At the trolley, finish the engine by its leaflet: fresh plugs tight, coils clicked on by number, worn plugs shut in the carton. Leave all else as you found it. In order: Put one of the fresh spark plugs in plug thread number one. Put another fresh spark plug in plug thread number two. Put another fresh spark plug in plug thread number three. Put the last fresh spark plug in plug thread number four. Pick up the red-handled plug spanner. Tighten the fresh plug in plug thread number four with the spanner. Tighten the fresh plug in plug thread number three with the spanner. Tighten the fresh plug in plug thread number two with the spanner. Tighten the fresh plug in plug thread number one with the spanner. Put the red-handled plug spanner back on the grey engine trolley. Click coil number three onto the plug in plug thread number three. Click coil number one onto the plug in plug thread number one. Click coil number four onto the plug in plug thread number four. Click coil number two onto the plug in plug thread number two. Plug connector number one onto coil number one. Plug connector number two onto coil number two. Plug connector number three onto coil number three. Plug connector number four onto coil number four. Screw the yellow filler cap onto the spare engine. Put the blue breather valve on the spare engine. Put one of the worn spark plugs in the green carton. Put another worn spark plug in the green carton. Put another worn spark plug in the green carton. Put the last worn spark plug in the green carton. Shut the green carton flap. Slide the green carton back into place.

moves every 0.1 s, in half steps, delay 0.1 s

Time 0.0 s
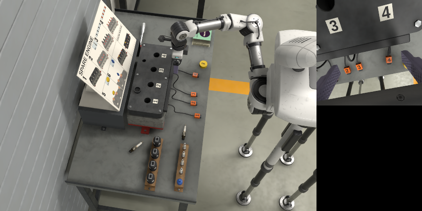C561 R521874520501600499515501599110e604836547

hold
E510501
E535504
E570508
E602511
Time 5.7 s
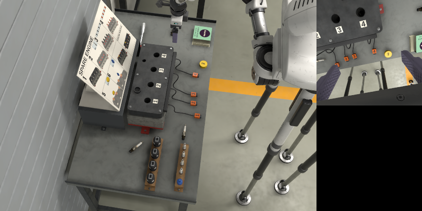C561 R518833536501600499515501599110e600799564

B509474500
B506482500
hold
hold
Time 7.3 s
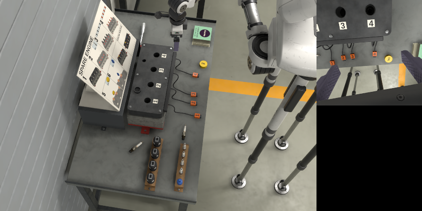C561 R518843526501600500497500600110e591801576

R510548394498474501460e439508484
R512548393498474501460e432506478
R512546393498474501460e428506473
R510548394500474500460e421504465
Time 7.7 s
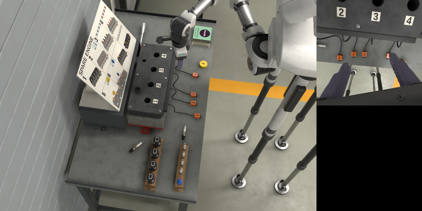C561 R521854502500600500477500597070e575803571

R510548394500474500500e416506459
R512548393498476501500e413510449
R512546393498476501500e413510445
R512546393498474501500e414510434
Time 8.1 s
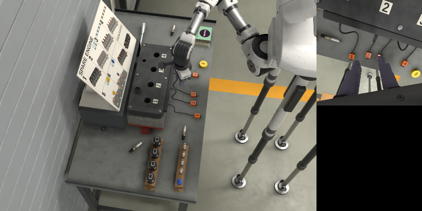C561 R523864480500600500460500592030e557804561

R510548394498474501500e415512427
R510548394500474500500e417514420
R512546393500474500500e420516410
R512546393498474501500e427522408
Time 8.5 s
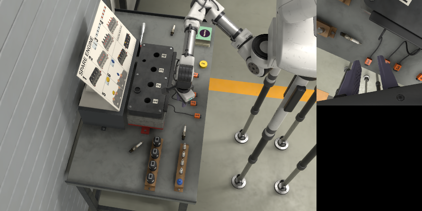C561 R525873461500600500445500584030e544806549

R510546394498476501500e433528405
R510548394498476501500e440530401
R510546396498474501500e449526397
R511540409500476500500
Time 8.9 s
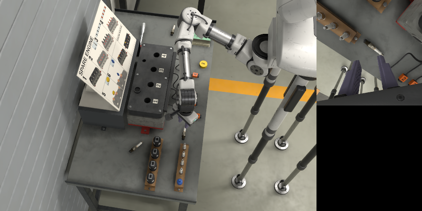C561 R527883439500600500431500573030e529811528

R509532426500482500500
R506520457498490501500
hold
hold
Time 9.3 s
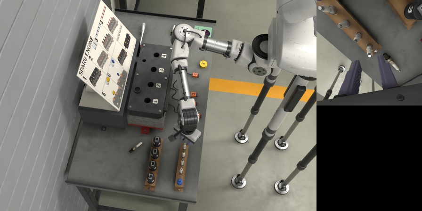C561 R529890423501600500422501563030e523816512

hold
R498522501
R499546503
R499558503e496522500
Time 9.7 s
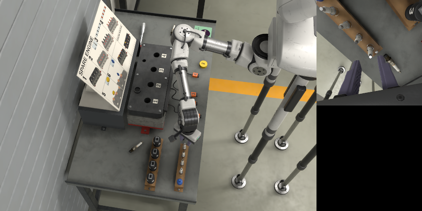C561 R529891423500600499422501563030e523817513

R500552504
R499532503
hold
hold
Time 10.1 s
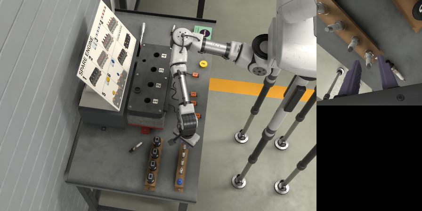C561 R529901424500600499422501563030e522821512

hold
R500500500500500500470
hold
hold
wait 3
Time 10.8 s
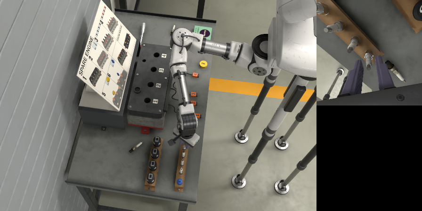C561 R529902424500600499422501563016e522821512

hold
hold
hold
hold
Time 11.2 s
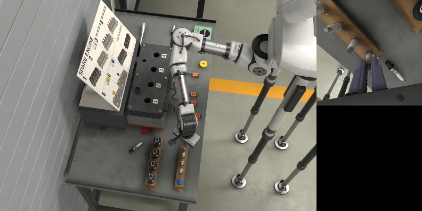C561 R529902424500600499422501563009e522821512

R500468500
R500434500
R501406502e511452513
R498396505e514446516
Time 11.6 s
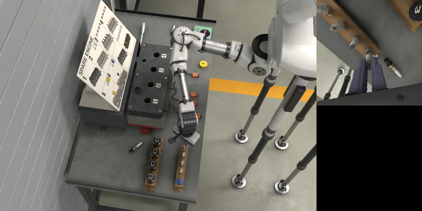C561 R529895424500600499422501563009e523818513

R490394519e520444525
R481402535
R470416556
R461430572
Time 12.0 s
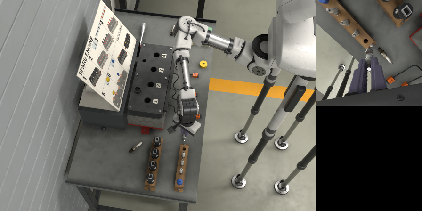C561 R527874428500600499422501563009e527808518

R454446583
R450458589e541488575
R449466592
R447468592
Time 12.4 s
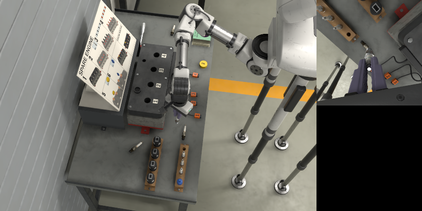C561 R518862444500600499422501563009e534805534

R438474587
R427482578e525504538
R415494564e511506517
R406506552503502501500e497514503
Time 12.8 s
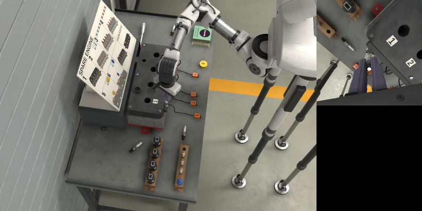C561 R505857462501600498422502563009e541806545

R413516535e486520490
R426520519501500502500e484514485
R456514508
hold
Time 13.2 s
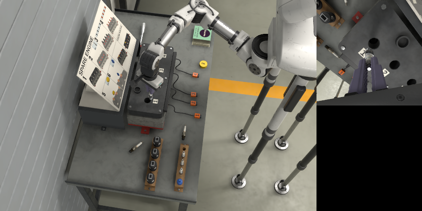C561 R486859470501600499422501563009e538809543

hold
hold
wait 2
R501500497
hold
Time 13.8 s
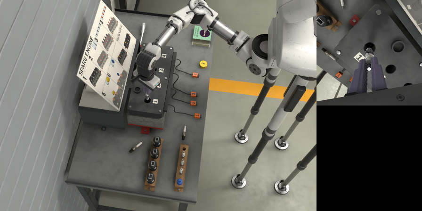C561 R485860470500600499422500563009e538809543

hold
hold
R499522503
R500544504498500501500
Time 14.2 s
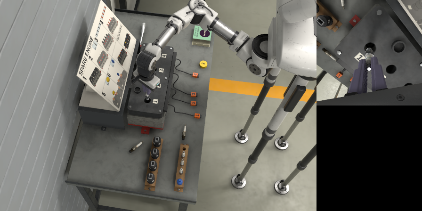C561 R486860470500600499422500563009e538809543

R500558504
R499556503499500503500
R500548500e500518506
R500536500
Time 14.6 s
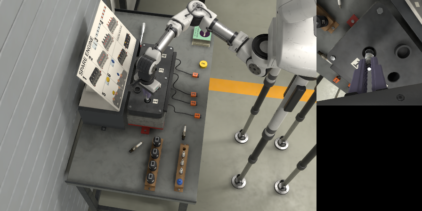C561 R485870470499600498422501563009e538815545

R500528500
R500526500
R500518500
hold
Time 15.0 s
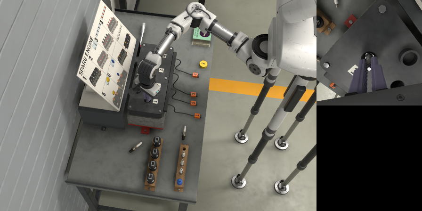C561 R485877470499600498422500563009e538818546

hold
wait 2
R502500499500500500521
hold
hold
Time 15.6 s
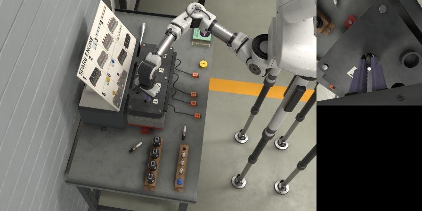C561 R485878470499600498422500563009e538819546

R500500500
hold
hold
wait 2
R500466500
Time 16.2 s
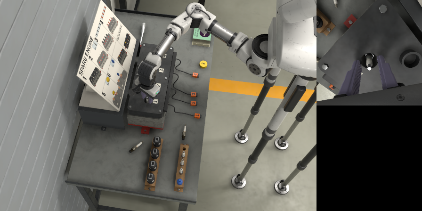C561 R485878470499600498422500563030e538819546

R504438494e501468491
R524438468e499462485
R544466441e488474473
R557498419e478490463
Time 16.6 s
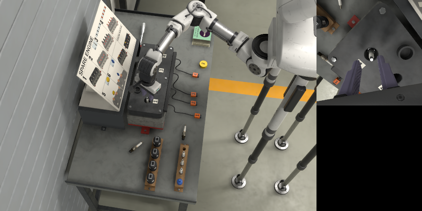C561 R487869468499600498423500563030e538814544

R563522412501500497500e474498458
R567532411e469506452
R567532411e469506445
R566532409e469504439
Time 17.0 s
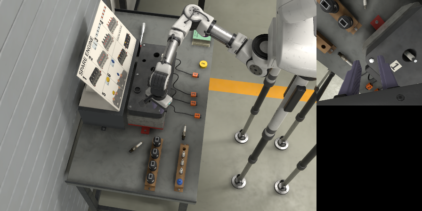C561 R500871451499600499422500563030e533813536

R565532410e469506435
R565530412e470510430
R567532411499498498500e471510423
R565532412e474512420
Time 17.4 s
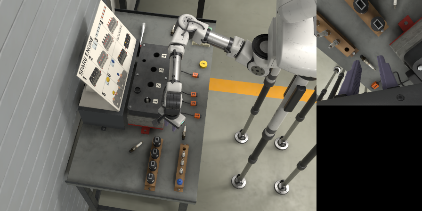C561 R515878430500600499422500563030e525814518

R560536416e478514418
R545546438e484520435
R527552464e490524461
R512538485
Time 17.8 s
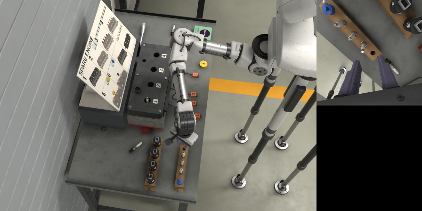C561 R526885416500600500422500562030e522817506

hold
hold
hold
hold
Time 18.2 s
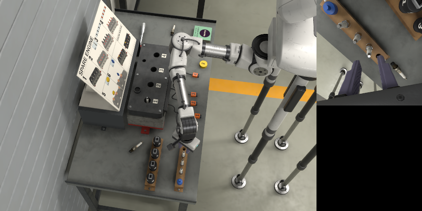C561 R527890414500600499422501563030e521819504

hold
R498500501
hold
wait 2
R500522500
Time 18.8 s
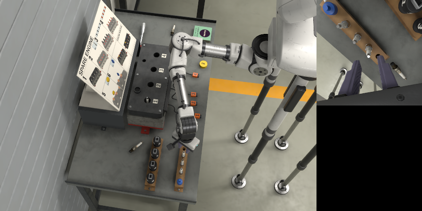C561 R527890414500600499422501562030e521819504

R500546500
R502558499502502499500
R500552500
R500532500e498514494
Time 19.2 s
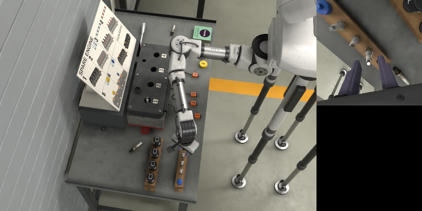C561 R527899414501600500422500563030e520823503

R500512500
hold
hold
R500500500500500500470
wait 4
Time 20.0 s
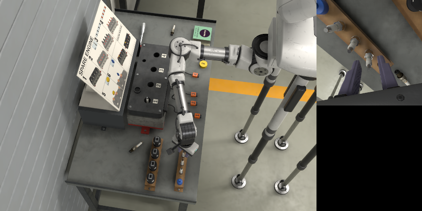C561 R527902414500600500422500563030e520825503

hold
hold
hold
hold
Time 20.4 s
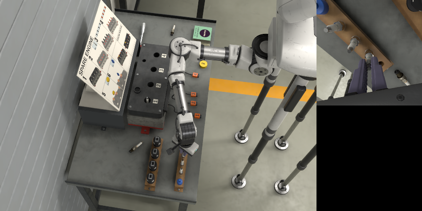C561 R527902414500600500422500563009e520825503

hold
R500466500
R500430500e505462507
R500400500e508446510
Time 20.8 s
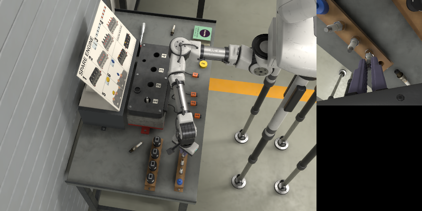C561 R527897414501600500423500563009e520822503

R501390502e511442511
R498384505e512444510
R491388516e514448516
R480402539e518456542
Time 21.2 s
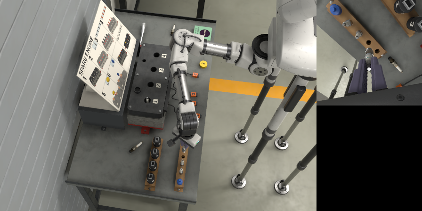C561 R527878415500600500422500563009e522813505

R469420565e522468564
R457446586e526482580
R452470599e528496588
R449484604e532504591
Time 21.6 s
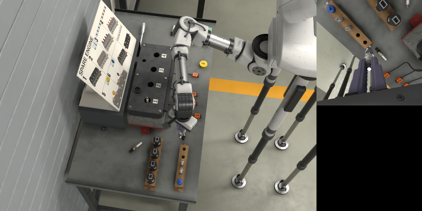C561 R521861427500600500422500563009e527806517

R449488604e534508586
R449490604e536512580
R449490604e538512573
R447490605e540508568
